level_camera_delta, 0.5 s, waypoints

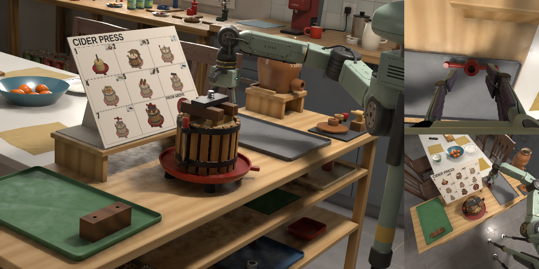R 107 572 1985, 0 100 0, -83 0 56, 61. Base. Camera 657, 2 31 95, 100 -8 0

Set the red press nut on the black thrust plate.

R499527499500500500490 B500500500
